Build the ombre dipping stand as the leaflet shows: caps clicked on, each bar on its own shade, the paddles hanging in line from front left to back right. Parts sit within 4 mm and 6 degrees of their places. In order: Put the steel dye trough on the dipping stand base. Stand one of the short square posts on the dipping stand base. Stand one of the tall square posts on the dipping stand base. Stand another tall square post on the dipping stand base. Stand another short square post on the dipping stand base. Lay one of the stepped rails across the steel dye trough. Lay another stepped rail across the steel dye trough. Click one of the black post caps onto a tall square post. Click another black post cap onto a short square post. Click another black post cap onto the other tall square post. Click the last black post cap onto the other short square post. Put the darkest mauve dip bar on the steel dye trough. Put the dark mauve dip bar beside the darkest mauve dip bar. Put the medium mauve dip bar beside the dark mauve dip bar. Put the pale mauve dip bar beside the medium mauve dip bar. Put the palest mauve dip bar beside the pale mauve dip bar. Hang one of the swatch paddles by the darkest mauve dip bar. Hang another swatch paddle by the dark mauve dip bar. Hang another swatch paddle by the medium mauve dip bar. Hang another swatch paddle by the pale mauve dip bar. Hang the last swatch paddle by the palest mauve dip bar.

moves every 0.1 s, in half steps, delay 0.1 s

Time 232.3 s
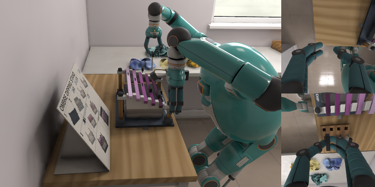C527 R520603586498600504400499494006t500487645i512511647m488511647e550567648 L530605432500600500492500600027t500523646i512478647m488479646e589574395

R470470400506500501500e432466403
R473474399506500501500e449456401
R473476399506500501500e460456397
R470478400506500501500e465466393
R470482400506498501500
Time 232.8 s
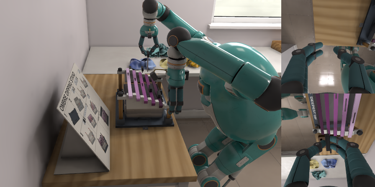C527 R512595558499599511400499494006t500487645i512511647m488511647e533556621 L530605432500600500492500600027t500523646i512478647m488479646e589574395

R473494403505498503500
R475512416505500503500
R486524448504500502500
R495530479
R497520496
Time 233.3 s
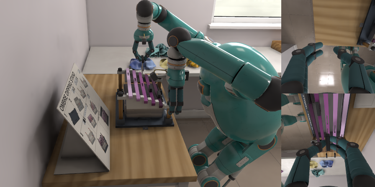C527 R505595535498599517400499494006t500487645i512511647m488511647e526554595 L530605432500600500492500600027t500523646i512478647m488479646e589574395

hold
hold
hold
R504500488
R505502476
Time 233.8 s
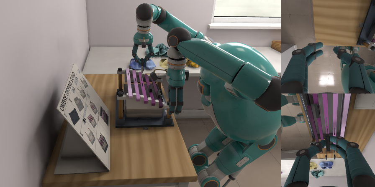C527 R505598534498599517400499494006t500487645i512511647m488511647e525556595 L530605432500600500492500600027t500523646i512478647m488479646e589574395

R506502465
R506502461501498503500e504492466
R505504467
R503506477
hold
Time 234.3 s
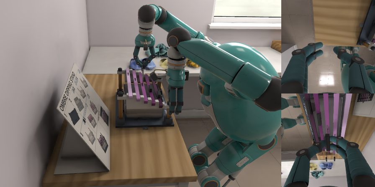C527 R507599526496598517400498493006t500487645i512511647m488511647e525555588 L530605432500600500492500600027t500523646i512478647m488479646e589574395

R499502497
hold
hold
R500502500
R500508500
R501508498
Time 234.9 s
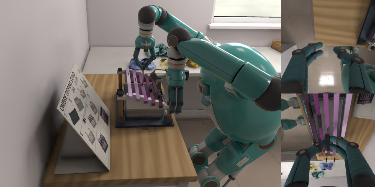C527 R507600524496598517400498493006t500487645i512511647m488511647e525555586 L530605432500600500492500600027t500523646i512478647m488479646e589574395

R501504494
R500502491
R500502491
R501504498497500501500
R500504504493500501500
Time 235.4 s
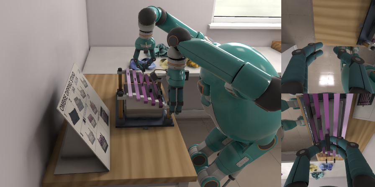C527 R507601523496598517400498493006t500487645i512511647m488511646e525556585 L530605432500600500492500600027t500523646i512478647m488479646e589574395

R499506511489500499500
R499506511490500497500
R499506511492500498500
R500506509491500500500
R501504507
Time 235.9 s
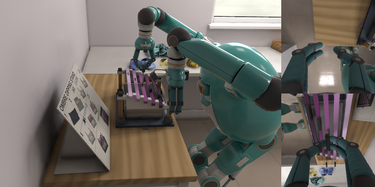C527 R507603525497600509400498493006t500487645i512511647m488511646e524557591 L530605432500600500492500600027t500523646i512478647m488479646e589574395

hold
hold
R499514506494500499500
R498530513489500499500
R496546516487500498500
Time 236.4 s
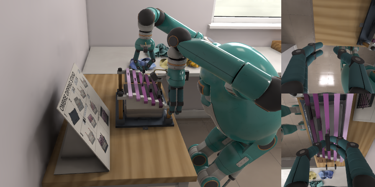C527 R507605527497600504400497493006t500487645i512511647m488511647e524559595 L530605432500600500492500600027t500523646i512478647m488479646e589574395

R498558513489500499500e494528539
R500562509494500499500e494524526
R501558503
R500542500
R500528500
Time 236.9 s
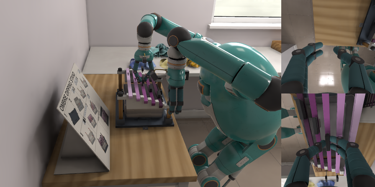C527 R506620529498600498400498493006t500487645i512511647m488511647e521566603 L530605432500600500492500600027t500523646i512478647m488479646e589574395

R500514500
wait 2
Rt500512494i500490496m500491496
Rt500504498i500497499m500497499
Rt500499500i500501500m500501500
Rt500498500i500502500m500502500
Rt500497500i500503500m500503500
R500500500t500497500i500503500m500503500
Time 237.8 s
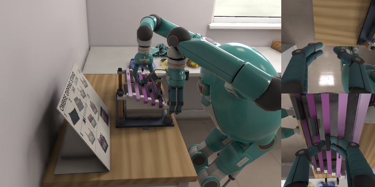C527 R506623529498600498400498493011t500485645i512513647m488513647e521568603 L530605432500600500492500600027t500523646i512478647m488479646e589574395

Ri500503500
Rt500499500i500503500m500503500
hold
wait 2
R499482502
R499464506
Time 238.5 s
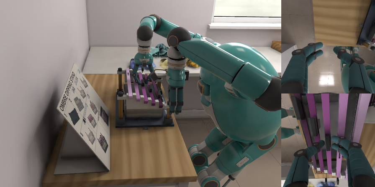C527 R506623529498600498400498493017t500482645i512517647m488517647e521568603 L530605432500600500492500600027t500523646i512478647m488479646e589574395

R501452530
R502450557
R502472584
R501500599e534504589
R501514604e541508592
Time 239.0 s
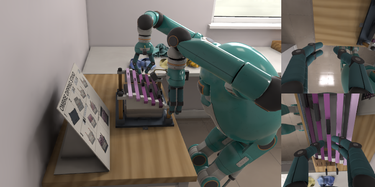C527 R506612540498600498400497493017t500482645i512517647m488517647e525565614 L530605432500600500492500600027t500523646i512478647m488479646e589574395

R503514605
R503514605501500498500
R501516604
R501516604
R503516605e565512566
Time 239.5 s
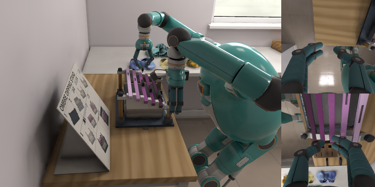C527 R507616569498600497400498493017t500482645i512517647m488517647e538569638 L530605432500600500492500600027t500523646i512478647m488479646e589574395

R503516605
R502516602
R502520598
R501520588503500499500
R502522564
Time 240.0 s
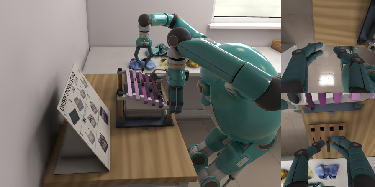C527 R507621598498600497400497493017t500482645i512517647m488517647e557574655 L530605433500600500492500600027t500523646i512478647m488479646e589574395

R500520536
R499512515
hold
hold
R501500498
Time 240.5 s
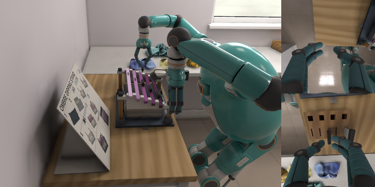C527 R507625607498600499400498493017t500482645i512517647m488517647e563576659 L530605432500600500492500600027t500523646i512478647m488479646e589574395

R501504498
R496516498
R495530497501502498500
R495536497
R496532498
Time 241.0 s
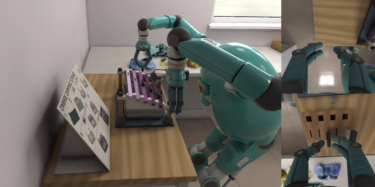C527 R507630607499600499400499494017t500482645i512517647m488517647e562576658 L530605432500600500492500600027t500523646i512478647m488479646e589574395

R500520500
hold
hold
Rt500504500i500495500m500495500
Rt500505500i500494500
Ri500494500m500494500
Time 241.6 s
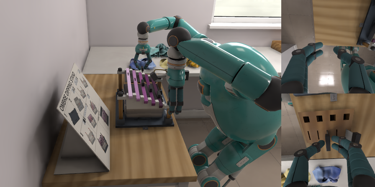C527 R506633607499600499400498494016t500483645i512516647m488516647e561577658 L530605432500600500492500600027t500523646i512478647m488479646e589574395

Rt500505500i500494500m500494500
Rt500501499i500498499m500499499
Rt500507497i500494497m500495497
Rt500513494i500490495m500491495
Rt500517492i500487494m500488495
